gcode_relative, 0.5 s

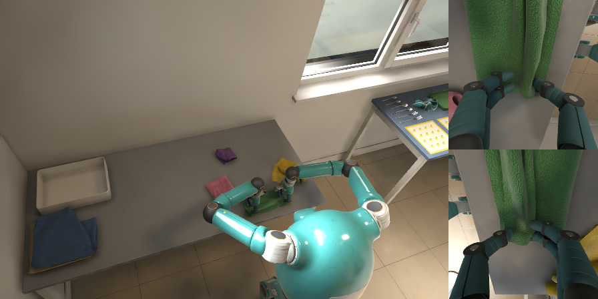R 407 -63 24, 0 -1 -100, 100 7 0, 26, tips 0 -23 145, 12 18 146, -12 22 146. L 394 144 24, 0 1 -100, -100 -5 0, 29, tips 0 25 145, 12 -22 146, -12 -20 146. Base. Camera -375 673 1567, 60 -26 -76, -32 -94 7

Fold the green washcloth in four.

T1 G91 G1 X-5.7 Y0.2 Z-0.3 A0.0 B-0.3 C0.0 S36.8
T1 M100 (thumb) 0.0 10.8 -2.3
T1 M100 (index) 0.0 -6.7 -1.4
T1 M100 (middle) 0.0 -5.6 -1.2
T2 G91 G1 X-6.0 Y0.4 Z-0.1 A0.0 B-0.5 C0.0 S49.9
T2 M100 (thumb) 0.0 -1.2 0.4
T2 M100 (index) 0.0 -0.3 0.4
T2 M100 (middle) 0.0 -7.2 0.0
